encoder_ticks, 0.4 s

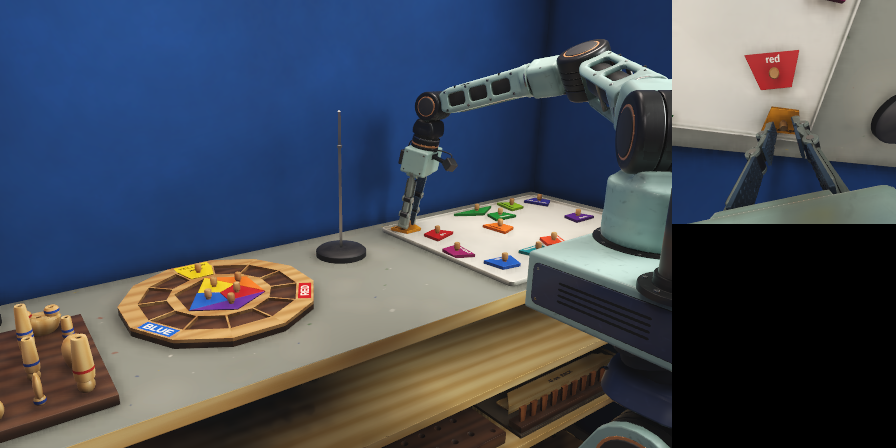R joints 43 78 67 66 -67 63 -10, 694 -123 38, 18 10 -98, -45 89 1, 29. Torso joints 360. Base. Camera -357 744 448, 81 -51 -30, -53 -85 -2
2542,2938,2807,2801,1291,2762,1934,29,360,0,0,2048

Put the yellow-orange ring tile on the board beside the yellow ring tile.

2544,2937,2807,2803,1292,2761,1934,0,360,0,0,2048
